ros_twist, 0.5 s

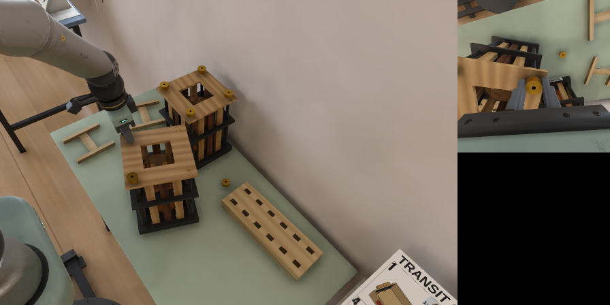R 417 188 276, 10 -2 -100, 14 99 -1, 27. Base. Camera 214 -436 985, 42 46 -78, 78 -62 6

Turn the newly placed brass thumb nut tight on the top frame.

twist: {linear: {x: -0.001, y: 0.001, z: 0.002}, angular: {x: 0.00, y: 0.00, z: 0.03}}
gripper: {position: 0.042}
cmd_vel: {linear: {x: 0.000, y: 0.000}, angular: {z: 0.000}}
